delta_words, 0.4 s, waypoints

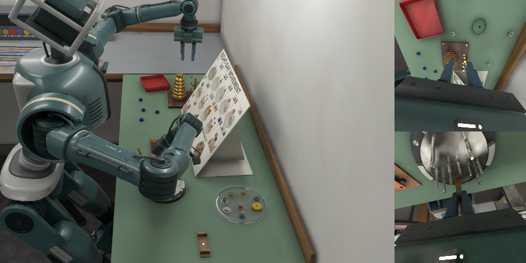R -103 879 1096, -56 82 -6, 10 0 -100, 10. L 1 762 1706, 0 100 -1, 100 -1 -7, 30. Base. Camera 935, 3 55 84, 100 -5 0

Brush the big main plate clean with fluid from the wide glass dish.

R right 2 down 1 near 23 tipaway 1 close 10 L right 0 tipaway 0 B500500500
